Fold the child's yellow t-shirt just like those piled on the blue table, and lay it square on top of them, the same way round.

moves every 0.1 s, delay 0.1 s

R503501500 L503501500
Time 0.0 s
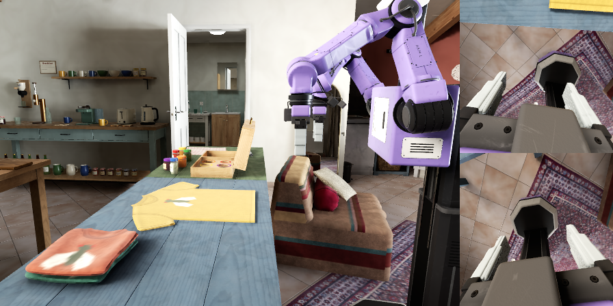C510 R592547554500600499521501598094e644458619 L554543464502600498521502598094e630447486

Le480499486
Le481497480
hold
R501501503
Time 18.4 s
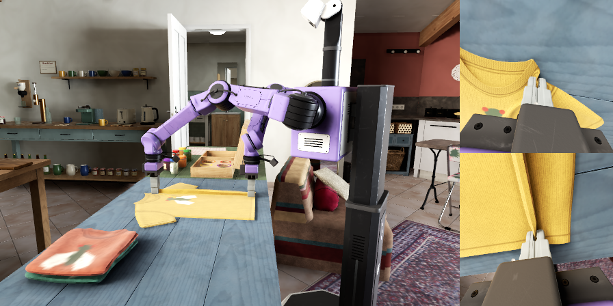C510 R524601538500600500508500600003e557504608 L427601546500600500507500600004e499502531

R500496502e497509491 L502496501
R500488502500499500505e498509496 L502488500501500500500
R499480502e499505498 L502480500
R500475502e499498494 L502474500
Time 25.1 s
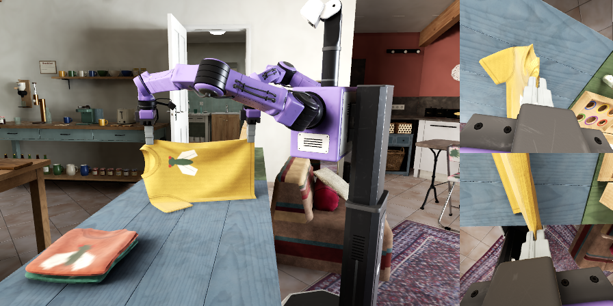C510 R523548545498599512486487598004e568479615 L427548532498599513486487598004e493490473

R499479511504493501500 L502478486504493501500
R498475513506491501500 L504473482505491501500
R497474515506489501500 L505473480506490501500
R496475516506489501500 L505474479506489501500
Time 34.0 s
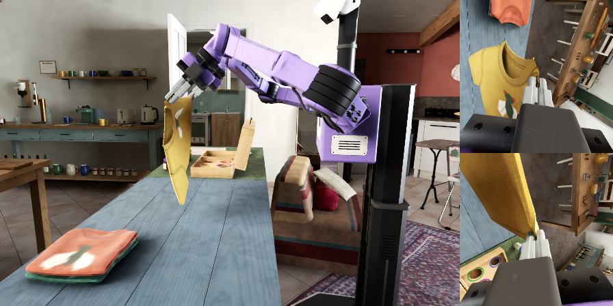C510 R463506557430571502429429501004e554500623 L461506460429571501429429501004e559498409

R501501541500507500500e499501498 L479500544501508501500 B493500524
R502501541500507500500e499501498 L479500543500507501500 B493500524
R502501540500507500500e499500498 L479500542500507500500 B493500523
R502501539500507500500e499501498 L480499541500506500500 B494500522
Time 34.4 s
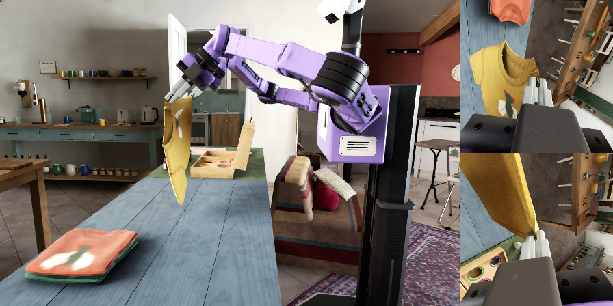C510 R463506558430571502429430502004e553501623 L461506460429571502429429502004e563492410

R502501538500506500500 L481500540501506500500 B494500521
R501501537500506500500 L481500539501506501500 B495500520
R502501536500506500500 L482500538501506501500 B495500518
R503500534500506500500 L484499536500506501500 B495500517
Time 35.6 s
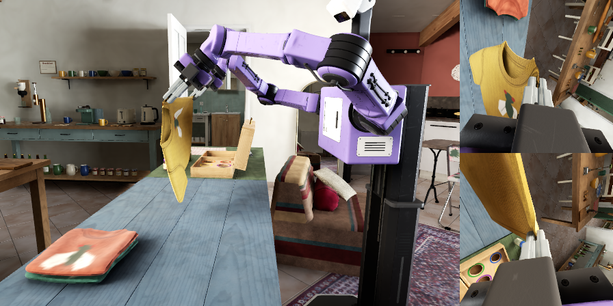C510 R464506563430571504429429504004e552502627 L458506466429571504429429504004e566483419

R503501514 L496500515 B499500504
R503500512 L497500512501502500500
R503501510499501500500 L498500510
R503501509499501500500 L499500509
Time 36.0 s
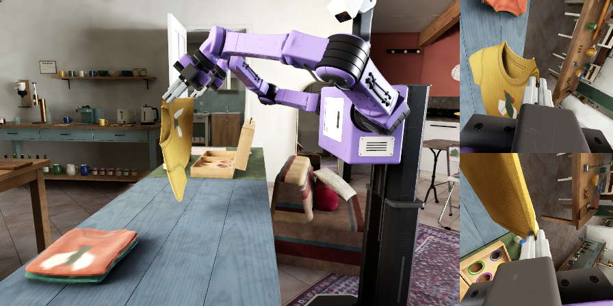C510 R465506565430571505429430505004e553502628 L458506468429570505430429505004e566483420

R503501508 L500500508500501500500
R503500506500501501500
L502500504
hold
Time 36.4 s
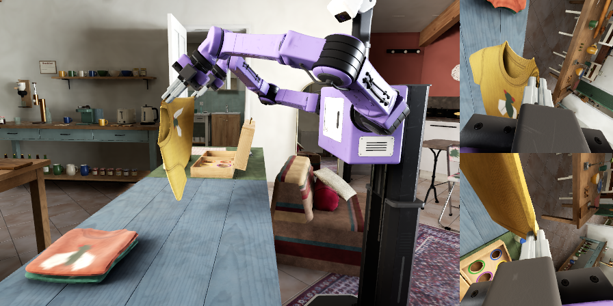C510 R465506567430571506429430506004e554502629 L457506470429570506430429506004e565483422

hold
R503501501 L502500501
hold
hold
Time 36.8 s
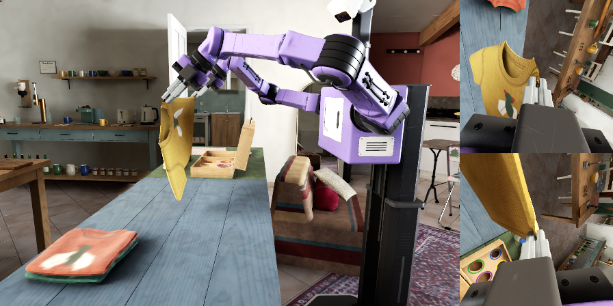C510 R465506567429571506430429506004e554502629 L457506470429570506430429506004e565483422

hold
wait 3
R497501498 L499500497
R492501494 L495500493
R488502489 L491501489499499500500
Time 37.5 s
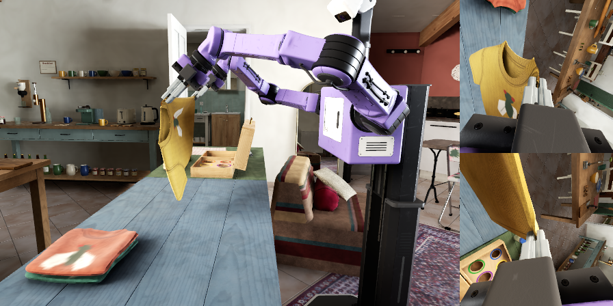C510 R465506567429571506430429506004e554502629 L457506470429570506430429506004e565483422

R487502486 L488502486
R487503485 L487503485
R487503485 L487502485
R488503484 L487502485
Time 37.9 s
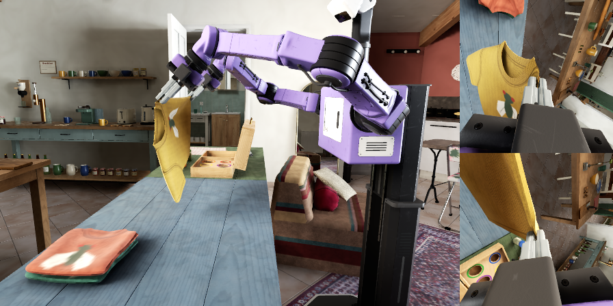C510 R461506563430571506430429506004e551501625 L453507466430571505429429506004e564483422

R487503483e481498459 L488503484
R487504482e482500459 L488504482
R487506481 L488505481
R488506480 L487505480
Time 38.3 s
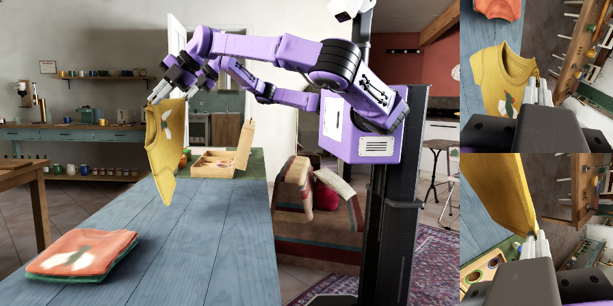C510 R456507557430571506429429506004e548501618 L448507460429571505430429506004e563485423

R488507479 L488505479
R488507477 L488506477
R488509476 L488508475e490519501
R489511475 L489510476e490519501
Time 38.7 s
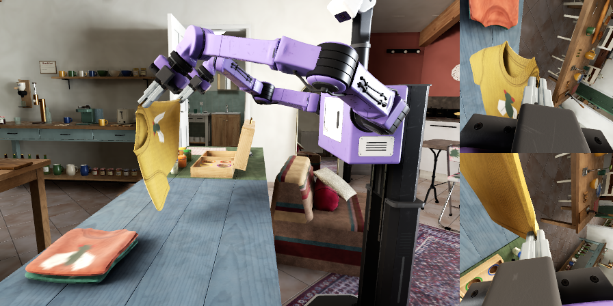C510 R452509551430571506430429506004e545501611 L444509454430571505430429506004e561487423

R492513477 L491513477
R498516481 L498516482500500500500
R506519486499499499500e493507471 L506519486
R515522491e494510481 L516521490500500499500
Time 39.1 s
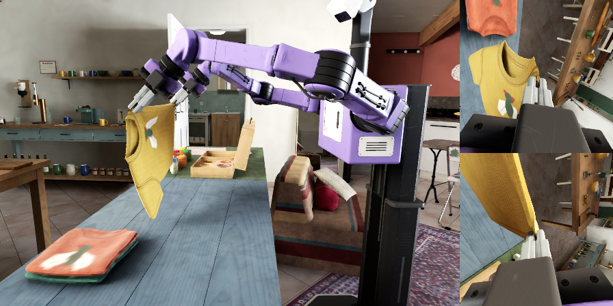C510 R448513543430571506430429506004e543501604 L440513446430571505429429506004e560490422

R522523494499499498500e495512487 L522522494500500498500
R526523496500500498500 L527522496500500497500
R529522498500500497500 L529521498500500497500
R530521498500500497500 L531520499500500497500
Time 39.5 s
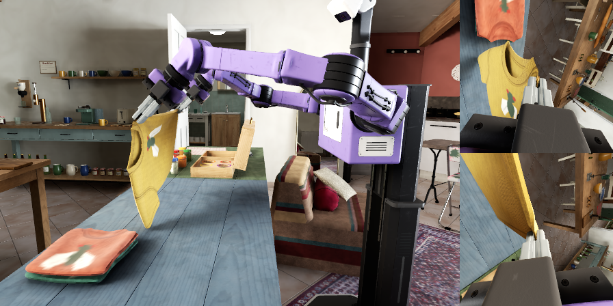C510 R453519540430572505429430506004e543504606 L445519443430572505429430506004e564492416

R531520499500500497500 L532520499500500497500
R531521499500500497500 L532520499500500497500
R531522500500500496500e497508493 L532521499500500496500
R531523500500500496500 L531522499500500496500e514514485
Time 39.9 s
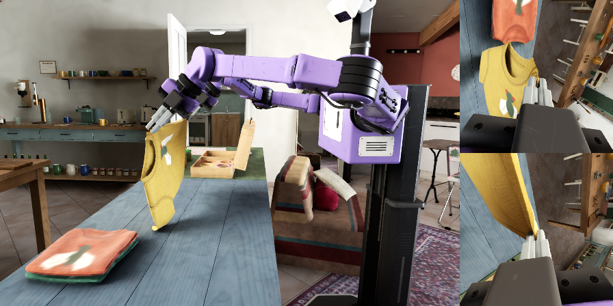C510 R462525539432573505427432506004e544506610 L454525442432573505427432506004e571494410

R530523499499500496500 L530523500500500496500e514515486
R530524499499500496500 L530524500499500495500e514515487
R530524499499500496500 L530524499
R530525500500500496500 L530524499499500495500
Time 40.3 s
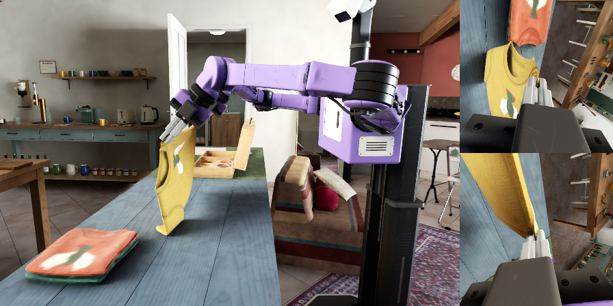C510 R470532538435576505424435506004e545509614 L462532441435576505424435506004e576497405

R530525499500500496500 L530525499500500496500
R529526499500500496500 L530525500500500496500
R529526499500500496500 L530526499500500496500
R529526499500500496500e495508489 L530526500500500496500
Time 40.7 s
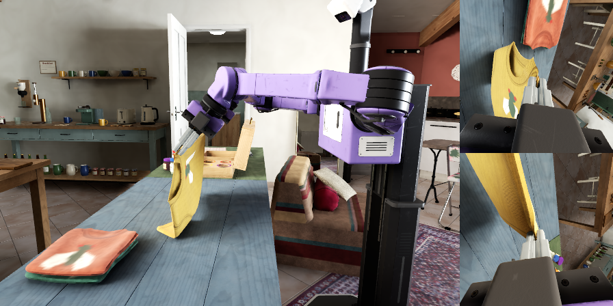C510 R479539537438578505422438506004e546510616 L471539440438578505422438507004e582500401

R529527500500500496500 L529526499500500495500
R528527500499500496500 L529526500
R528527500499500496500 L528527500500500496500
R528527499499500496500 L529527500499500496500
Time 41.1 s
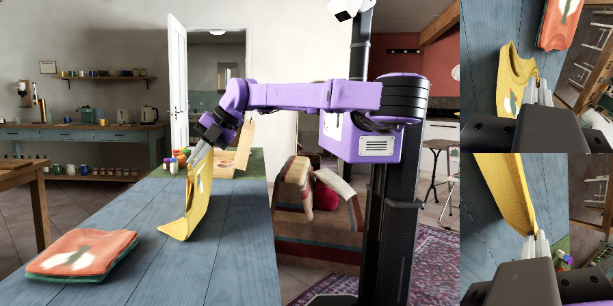C510 R487547537441581505420441506004e547512618 L479547439441581505420441506004e587503398

R527526499500500496500 L527526499499500496500
R520520500e493507484 L521519500
hold
hold
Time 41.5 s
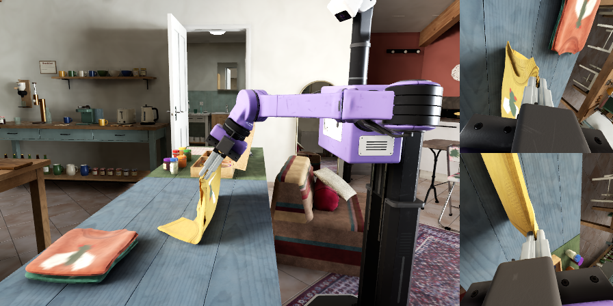C510 R495555536444583505417444507004e547514620 L487555439444583504418444507004e592506396

hold
hold
hold
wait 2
L503501502
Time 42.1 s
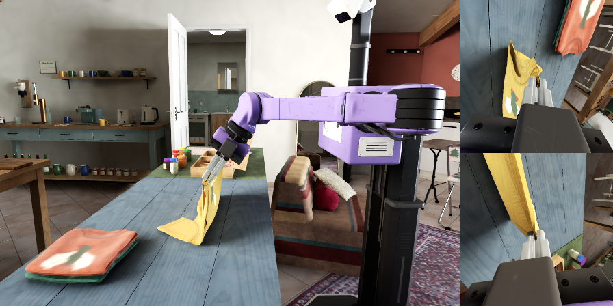C510 R496556536445583505417445507004e547515620 L488556439444583504417444507004e593507396

hold
hold
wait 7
Re493494484
Re494478485
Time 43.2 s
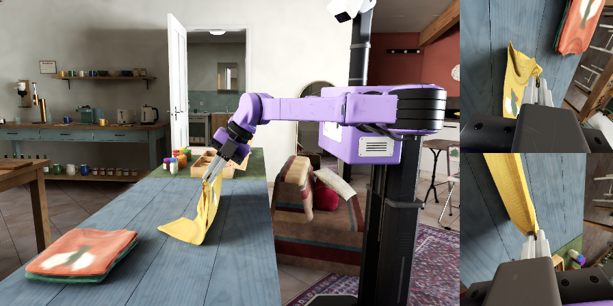C510 R496556536445583505417445507004e547515620 L488556439444583504417444507004e593508396

Re495463484
Re497453482
Re499449480
R502500502e501448477 L502500501
